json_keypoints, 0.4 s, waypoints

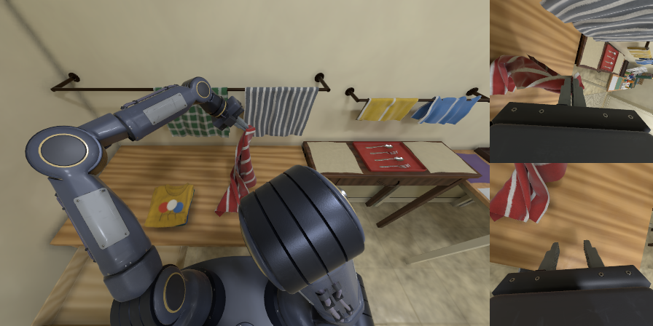R 352 -107 961, 47 0 -88, 30 -94 16, 44. L 575 3 1212, 26 -62 -74, 14 -73 66, 2. Base. Head 0 49. Camera 51 1 1597, 66 0 -75, 0 -100 0
{"right": {"points": [295.8, -107.0, 1066.7, 342.3, -76.5, 955.7, 361.8, -137.0, 965.8]}, "left": {"points": [543.8, 77.5, 1301.0, 576.6, -5.0, 1219.6, 573.5, 11.2, 1204.9]}, "base": [0.0, 0.0, 0.000], "head": [0.000, 0.851]}

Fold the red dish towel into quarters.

{"right": {"points": [295.7, -107.2, 1066.6, 342.2, -76.4, 955.5, 361.8, -137.5, 965.8]}, "left": {"points": [542.9, 80.5, 1346.1, 583.9, -8.8, 1276.5, 580.5, 4.5, 1260.5]}, "head": [-0.002, 0.851]}
